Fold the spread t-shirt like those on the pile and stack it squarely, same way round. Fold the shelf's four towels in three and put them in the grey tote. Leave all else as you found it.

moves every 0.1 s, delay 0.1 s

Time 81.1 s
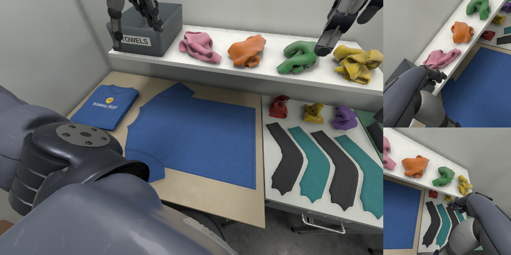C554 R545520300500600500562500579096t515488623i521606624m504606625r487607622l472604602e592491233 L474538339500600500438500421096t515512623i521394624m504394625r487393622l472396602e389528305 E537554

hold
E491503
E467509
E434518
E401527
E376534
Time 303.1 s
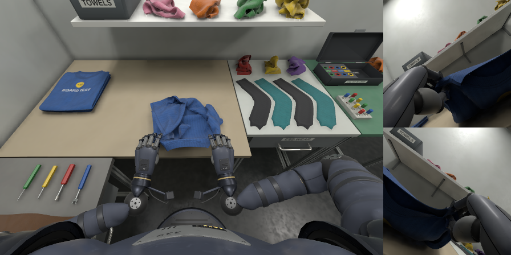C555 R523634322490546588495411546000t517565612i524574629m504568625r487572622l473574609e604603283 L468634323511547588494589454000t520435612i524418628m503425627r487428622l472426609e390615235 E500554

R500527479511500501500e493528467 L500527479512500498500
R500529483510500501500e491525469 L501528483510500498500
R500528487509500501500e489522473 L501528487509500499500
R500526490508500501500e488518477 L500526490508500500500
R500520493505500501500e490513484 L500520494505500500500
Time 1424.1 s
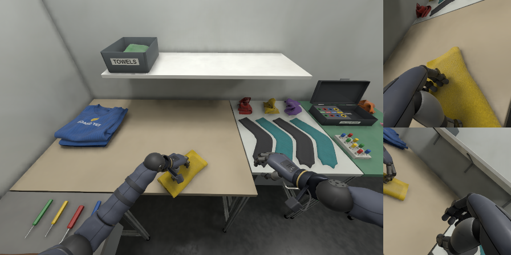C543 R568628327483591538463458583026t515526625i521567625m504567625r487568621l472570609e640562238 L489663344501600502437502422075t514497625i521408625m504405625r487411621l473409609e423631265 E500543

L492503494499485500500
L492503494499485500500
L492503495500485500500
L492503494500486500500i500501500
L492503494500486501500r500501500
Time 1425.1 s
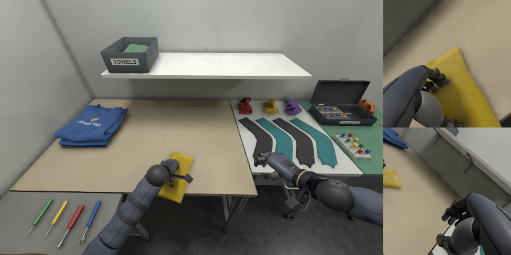C543 R568628327483591538463458583026t515526625i521567625m504567625r487568621l472570609e639562238 L481663339500600502486502401074t515497625i521409625m504407625r487413621l473411609e430636253 E500543

L496503497500494500500r500501500
Ll500501500
Lm500501500
hold
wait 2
L499502499499497500500
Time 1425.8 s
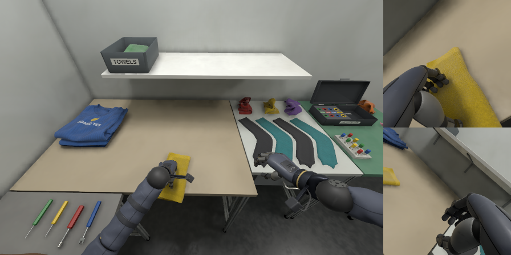C543 R568628327483591538463458583026t515526625i521567625m504567625r487568621l472570609e640562238 L480663338500600502493502400074t515497625i521409625m504407625r488414621l473412609e429636252 E500543

L499502498499495500500
L499503497500495500500e501501498
L499502497500495500500e497499500
L499502497500494500500e497499502
L499503497500495500500
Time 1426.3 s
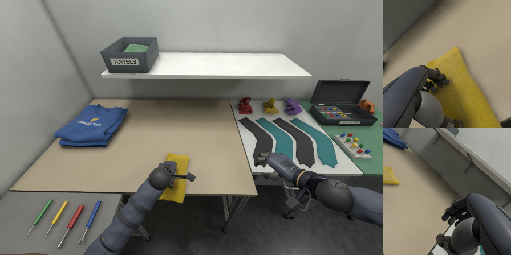C543 R568628327483591538463458583026t515526625i521567625m504567625r487568621l472570609e640562238 L480663337500600501500501400074t514497625i521409625m504407625r488414621l473412609e430636252 E500543

L499502498500497500500e498500501
Le498499501
hold
hold
hold
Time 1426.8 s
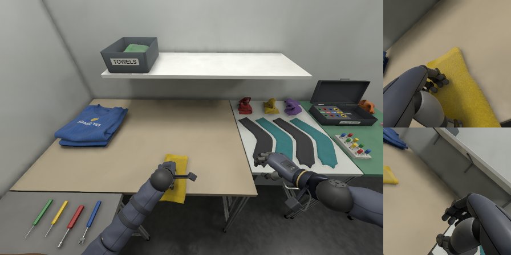C543 R568628327483591538463458583026t515526625i521567625m504567625r487568621l472570609e640562238 L480663337500600502504502400074t514497625i521409625m504407625r488414621l473412609e429636253 E500543

L499496499
L499490499
L500484498503500500500
L500480497506500500500
L499480492509501501500t500506499i500493500m500496500r500489500l500492498
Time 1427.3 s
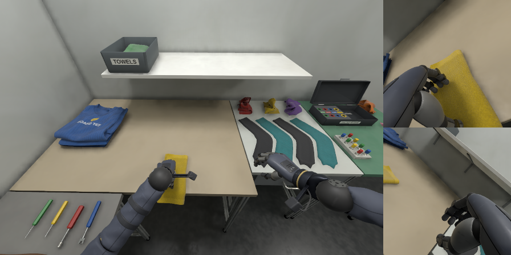C543 R568628326483591538463458583026t515526625i521567625m504567625r487568621l472570609e640562238 L480658336500600504504504400074t515498625i521410625m504408625r488414621l473412609e429636253 E500543

L498482488512502501500
L497486484514502500500t500505500m500496500
L497490482514502500500i500499500l500496498
L498493483514503500500
L498496484514503500500
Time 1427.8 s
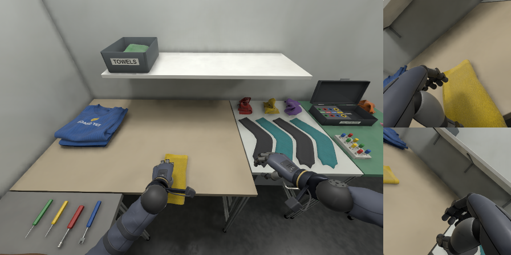C543 R569628327483591538463458583026t515526625i521567625m504567625r487568621l472570609e640562238 L479650330500596528501528404085t515504624i521403625m504403625r487403621l473404606e423636242 E500543

L498499483514502500500l499500500e483494471
L498500482514502500500l500501501
L498500481514502500500
L498500480513502499500
L499500481512502499500l500499500
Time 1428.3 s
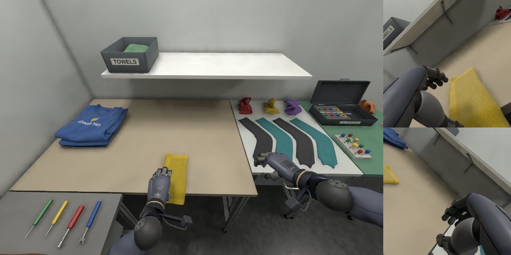C543 R569628327483591538463458583026t515526625i521567625m504567625r487568621l472570609e640562238 L478649321502586552497552414085t515503625i521403625m504403625r487403621l472403606e414633226 E500543

L499501484511502500500
L499501488508501500500
L499501492505501500500
hold
L499500500501500500500
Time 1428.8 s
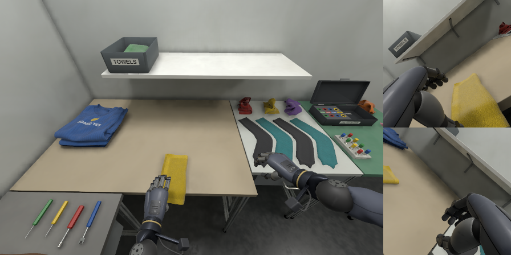C543 R569628327483591538463458583026t515526625i521567625m504567625r487568621l472570609e640562238 L477648315504577564495564423085t515504625i521403625m504403625r487403621l473403606e410629214 E500543

hold
L500500500
L500501499t500497500i500505500m500505500r500505500l500504502
L500502497502500500500t500490500i500506500r500506500l500505502
L500504494505500500500i500506500m500505500r500506500l500505502
L500507489508500499500t500497499i500505500m500505500r500505500l500503501
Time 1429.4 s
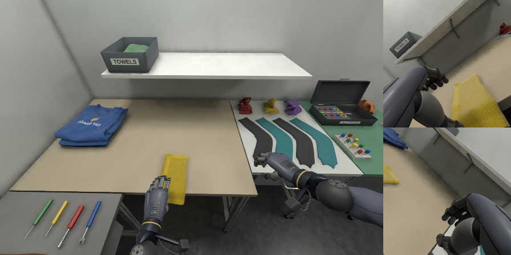C543 R568628327483591538463458583026t515526625i521567625m504567625r487568621l472570609e640562238 L477649314504576565495565424081t515502625i521406625m504405625r488405621l473406607e410629213 E500543

L501510485510501499500t500501500i500502500m500501500
L501514483513501499500t500493500i500506500m500503500
L501516484515501499500t500498500i500501500m500502500
L502517487516501499500t500492500i500504500
L502517490516502499500t500502500i500499500
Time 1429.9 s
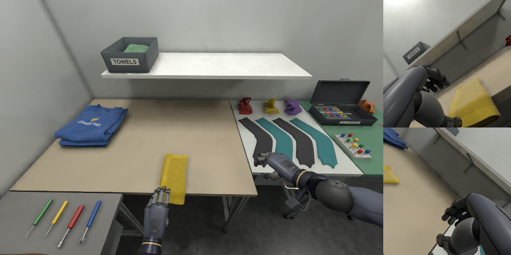C543 R568628327483591538463458583026t515526625i521567625m504567625r487568621l472570609e640562238 L477654307505560579496580440064t515492625i521414625m504411625r488412621l473412610e409626209 E500543

L502518492516502499500
L501519494515501499500
L502521496513501498500
L502523499511501499500
L501520503508501500500
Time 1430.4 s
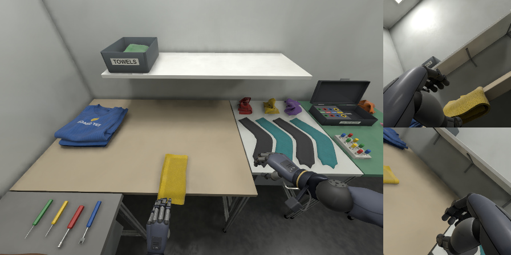C543 R569628327483591538463458583026t515526625i521567625m504567625r487568621l472570609e640562238 L478664303509535593497594465066t515493625i521413625m504412625r488412621l473412610e412630216 E500543

L501516504505500500500
L500509503
L500503501
hold
hold
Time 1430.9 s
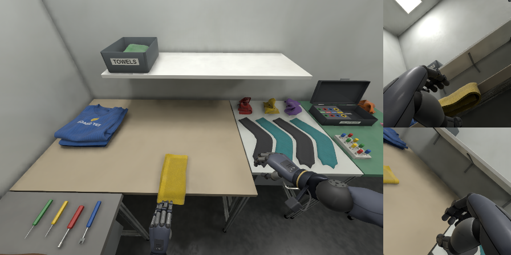C543 R569628327483591538463458583026t515526625i521567625m504567625r487568621l472570609e640562238 L479670305509527596497596474066t515493625i521413625m504412625r488412621l473412610e417633221 E500543

hold
L500501507t500503500i500497500m500498500r500497500l499495499
L501502515
L502502520t500503500i500497500
L502502522
L501502523
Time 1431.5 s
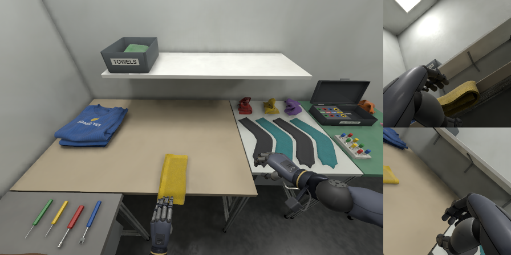C543 R569628327483591538463458583026t515526625i521567625m504567625r487568621l472570609e640562238 L479671310509527596497596473070t515496625i521410625m504410625r488409621l472408608e418634225 E500543

L501500523
L501499519
L501498514
L501494508
L500491502
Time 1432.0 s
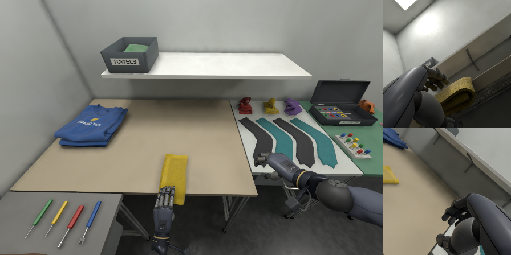C543 R568628327483591538463458583026t515526625i521567625m504567625r487568621l472570609e640562238 L480671320509527596497596473071t515496625i521410625m504410625r488409621l472407608e421636231 E500543

L499490497
L500491495
L500490495
L500490494
L500490494
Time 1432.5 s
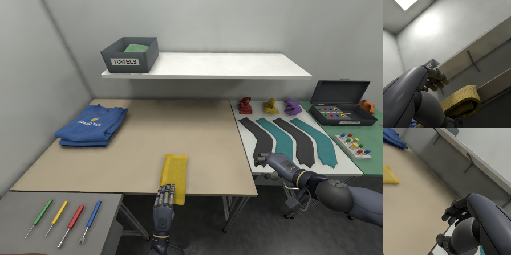C543 R569628327483591538463458583026t515526625i521567625m504567625r487568621l472570609e640562238 L480666320509527596497596473071t515496625i521410625m504410625r488409621l472407608e418635229 E500543

L500490495
L499490497
L500492499
L500495500
hold
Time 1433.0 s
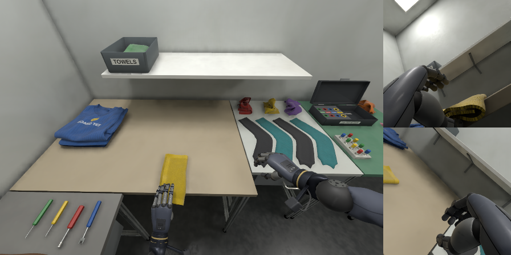C543 R569628327483591538463458583026t515526625i521567625m504567625r487568621l472570609e640562238 L480661318509527596497596473071t515496625i521410625m504410625r488409621l472407608e415634227 E500543

hold
hold
L500501500t500496500i500506500m500505500r500506500l500509501
L500503500
L500503499t500496500i500506500m500505500r500506500l500508501
L500503499t500496500i500506500m500505500r500505500l500506500
